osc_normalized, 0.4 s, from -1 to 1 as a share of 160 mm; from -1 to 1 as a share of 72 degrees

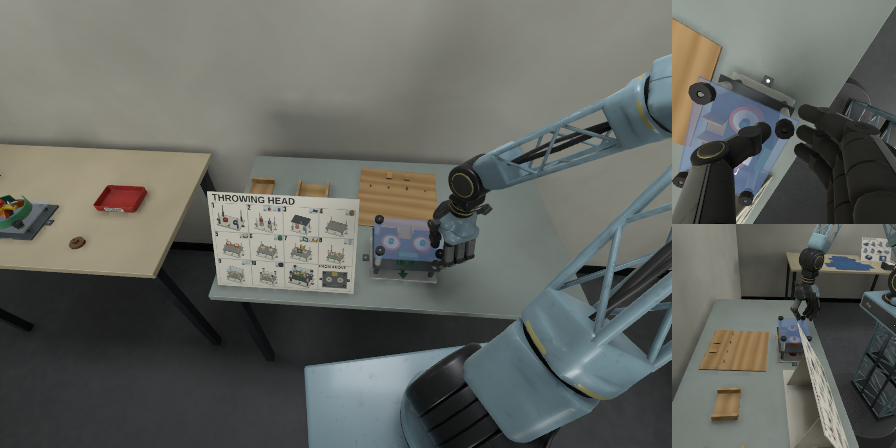R 464 -158 974, 0 0 -100, -98 -20 0, 34, tips 0 -30 176, 30 27 178, 0 27 178, -30 27 178. Base. Camera 15 193 1714, 61 -8 -79, -12 -99 0

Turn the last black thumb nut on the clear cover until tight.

[-0.001, 0.002, 0.000, 0.000, 0.000, 0.000, 0.63, 0.000, 0.034, 0.001, 0.000, -0.017, -0.001, 0.000, -0.021, 0.001, 0.000, -0.020, -0.001, 0.000, 0.000, 0.000]
